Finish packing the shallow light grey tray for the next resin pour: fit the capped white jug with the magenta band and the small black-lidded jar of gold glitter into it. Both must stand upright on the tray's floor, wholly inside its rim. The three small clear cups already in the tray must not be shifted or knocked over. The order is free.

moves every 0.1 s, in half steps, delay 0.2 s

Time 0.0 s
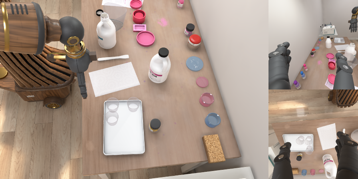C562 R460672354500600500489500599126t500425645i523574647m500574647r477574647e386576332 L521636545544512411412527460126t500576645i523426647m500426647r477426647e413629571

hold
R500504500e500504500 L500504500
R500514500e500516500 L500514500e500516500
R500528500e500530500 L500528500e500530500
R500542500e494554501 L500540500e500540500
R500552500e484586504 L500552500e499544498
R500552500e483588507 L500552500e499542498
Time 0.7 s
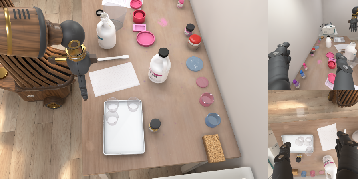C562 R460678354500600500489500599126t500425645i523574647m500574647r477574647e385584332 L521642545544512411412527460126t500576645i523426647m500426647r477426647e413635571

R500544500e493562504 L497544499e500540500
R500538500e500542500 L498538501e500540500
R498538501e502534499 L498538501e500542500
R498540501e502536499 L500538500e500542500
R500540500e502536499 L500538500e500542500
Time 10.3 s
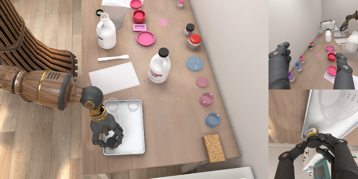C562 R484715305523589460591495541037t500475644i523521645m500530647r477514643e389645347 L521666545544512411412527460126t500576645i523426647m500426647r477426647e413659571

Rt500509497i500497499m500488497
Rt500502500i500499500m500498500r500500499
R498500501t500499500i500501500m500501500r500501499
Rt500498500i500503500m500502500r500502500
Rt500497500i500504500m500503500r500504501
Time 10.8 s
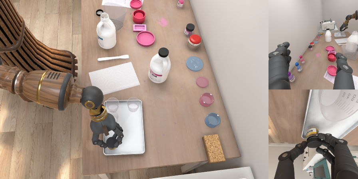C562 R484715305523589460591495541039t500474645i523521646m500531647r477515643e389645347 L521666545544512411412527460126t500576645i523426647m500426647r477426647e413659571

R500498500t500494500i500508500m500506500r500510501
Rt500490500i500512500m500508499r500516502
Ri500510501m500504499r500515502
Rm500500499r500511502
Rm500498500r500506501
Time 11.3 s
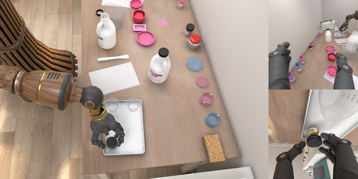C562 R484715305523589460591495541056t500465645i523534646m500538647r477531646e389645347 L521666545544512411412527460126t500576645i523426647m500426647r477426647e413659571

Rt500498500 L500500500
Ri500501500r500502500
R500494500
R499484503
R499468510500498500500t500497500i500503500m500502500r500503500
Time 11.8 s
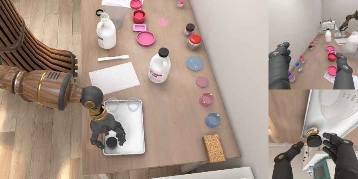C562 R484714305523589460591495541056t500463645i523535647m500536647r477535646e389644346 L521666545544512411412527460126t500576645i523426647m500426647r477426647e413659571

R503452523500494500500
R513442541501488502500
R529444562501482502500
R540450574501476502500
R545452578500474504500
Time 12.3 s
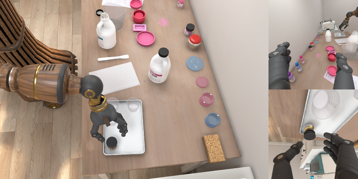C562 R487702314526589462587495549060t500460645i523538647m500538647r477538646e387638342 L521666545544512411412527460126t500576645i523426647m500426647r477426647e413659571

R544450581500472504500
R544452581502472504500
R543452579502474504500
R544452581501474502500
R547454582501474502500
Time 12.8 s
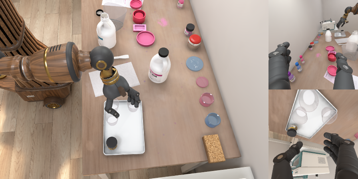C562 R501687338532590471570498571060t500460645i523538647m500538647r477538646e396645349 L521666545544512411412527460126t500576645i523426647m500426647r477426647e413659571

R546454580499474503500
R546456580500472504500
R545456583502472504500
R545458583501474502500
R545458583499474503500
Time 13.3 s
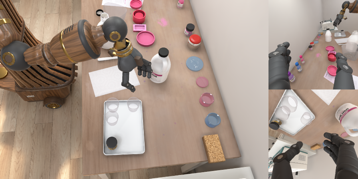C562 R512676358536591480552499586060t500460645i523538647m500538647r477538646e411653363 L521666545544512411412527460126t500576645i523426647m500426647r477426647e413659571

R547458582500474504500
R547460582502474504500
R544462581501474502500
R541466576501476502500
R534470563501480502500
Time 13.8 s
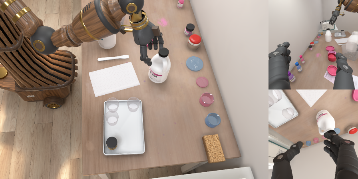C562 R525666381537592489529500596060t500460645i523538647m500538647r477538646e429655383 L521666545544512411412527460126t500576645i523426647m500426647r477426647e413659571

R524478544500486500500
R513488525500492500500
R505496509
hold
hold
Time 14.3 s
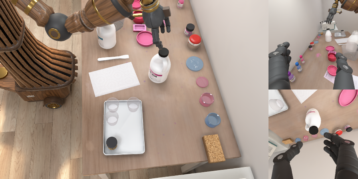C562 R531661392537593494518500598060t500460645i523538647m500538647r477538646e437652393 L521666545544512411412527460126t500576645i523426647m500426647r477426647e413659571

hold
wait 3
R497500499
hold
hold
hold
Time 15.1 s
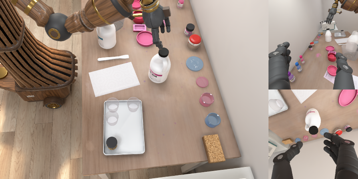C562 R531661392537593494518500598060t500460645i523538647m500538647r477538646e437653393 L521666545544512411412527460126t500576645i523426647m500426647r477426647e413659571

R502508499
R504520500
R509538500
R512552498
R514558497498498501500
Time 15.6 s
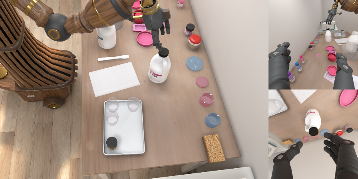C562 R532666391537593494518500598060t500460645i523538647m500538647r477538646e436654393 L521666545544512411412527460126t500576645i523426647m500426647r477426647e413659571

R515556499
R512548500
R509536500
R504524498
R501518497
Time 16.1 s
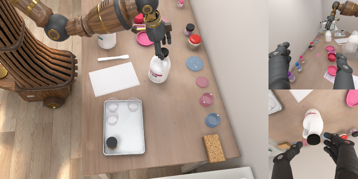C562 R536680391536593493517500599060t500460645i523538647m500538647r477538646e434656395 L521666545544512411412527460126t500576645i523426647m500426647r477426647e413659571

R500510500
hold
hold
Rt500504500i500496500m500496500r500496500
Rt500512500i500488500m500488500r500488500
Rt500512500i500488500m500488500
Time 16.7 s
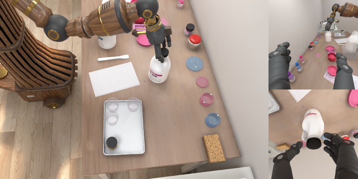C562 R536682391536593493517500599060t500461645i523538647m500538647r477537646e434657396 L521666545544512411412527460126t500576645i523426647m500426647r477426647e413659571

Rt500512500i500488500m500488500r500488500
Rt500512500i500487500m500495500r500489500
Ri500489500m500501499r500489500
Rt500511496i500496498m500492497r500497499
Rt500522490i500494496m500483495r500493496
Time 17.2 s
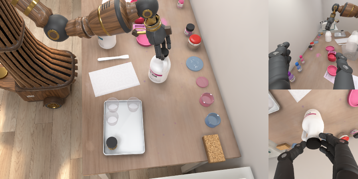C562 R536682391536593493517501599039t500473646i523521647m500529647r477522646e434657396 L521666545544512411412527460126t500576645i523426647m500426647r477426647e413659571

R500498500t500524489i500493496m500481495r500491496
R498490501t500520492i500495498m500482496r500492497
R498478501t500522492i500494499m500479495r500489497
R500462500t500525490i500493498m500477494r500487496
R500450500t500527488i500491497m500475493r500485495
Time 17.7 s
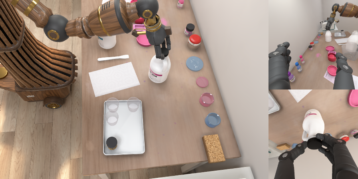C562 R536682391536593494517500599036t500476644i523517645m500530647r477522646e434657396 L521666545544512411412526460126t500576645i523426647m500426647r477426647e413659571

R496458502t500530485i500490496m500473491r500483494
hold
Rm500473492
Rt500530486i500491497
hold
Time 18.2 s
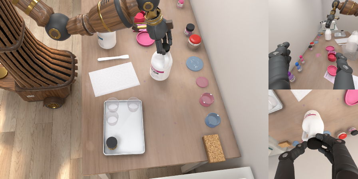C562 R536675391536593493517500599036t500477644i523516645m500530647r477521646e436655395 L521666545544512411412527460126t500576645i523426647m500426647r477426647e413659571

hold
hold
hold
hold
hold
